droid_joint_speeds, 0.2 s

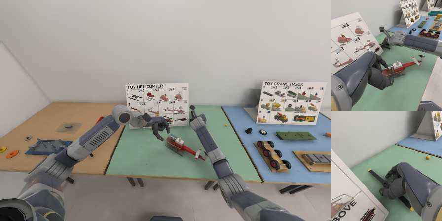R joints 8 39 -29 60 -19 -53 103, 728 -183 14, 60 32 -73, 49 -87 2, 24, tips 16 20 125, 15 74 126, 6 44 74, -10 40 66, -21 39 59. L joints 44 61 -72 102 76 -65 26, 469 25 146, -24 -45 -86, -85 52 -3, 23, tips 16 -20 124, 15 -74 125, 7 -43 74, -10 -40 66, -21 -39 59. Torso joints 530. Base. Camera 119 4 601, 77 4 -64, 5 -100 0

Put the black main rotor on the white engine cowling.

[0.00, 0.00, 0.00, 0.00, 0.00, 0.00, 0.00, 0.86, 0.001, 0.036, 0.000, -0.001, -0.028, -0.001, 0.000, 0.000, 0.000, 0.000, 0.000, 0.000, 0.000, 0.000, 0.000, 0.00, 0.00, 0.00, 0.00, 0.00, 0.00, 0.00, 0.76, 0.000, 0.000, 0.000, 0.000, 0.000, 0.000, 0.000, 0.000, 0.000, 0.000, 0.000, 0.000, 0.000, 0.000, 0.000, 0.000, 0.000, 0.000, 0.00]
